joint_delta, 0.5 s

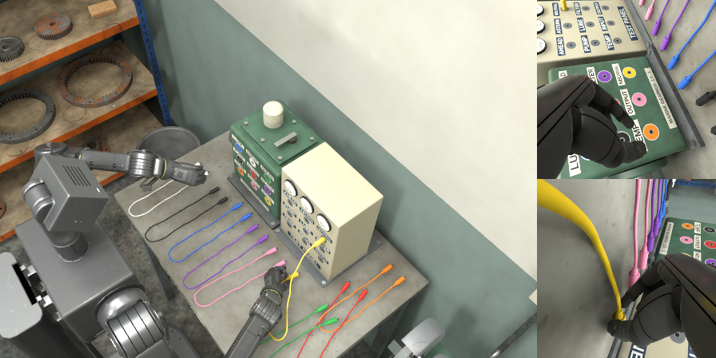R joints -1 28 -16 105 50 -38 -92, 516 -169 5, 79 -8 -61, 11 99 0, 7, tips 13 25 105, 13 54 105, 5 36 62, -8 33 55, -17 33 50. L joints 9 61 -25 137 28 -52 -24, 469 217 156, 69 28 -67, -38 93 0, 8, tips 13 -24 105, 13 -54 105, 5 -36 62, -8 -34 56, -18 -32 50. Torso joints 792. Base. Camera 74 -689 1464, 35 47 -81, 80 -60 -1

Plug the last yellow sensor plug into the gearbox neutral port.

R500500500500500500500493t500508500i501492500m500500500l499500499 L500500500500500500500499t500499500i500500500m500500500r500500501l500500500 B500500500
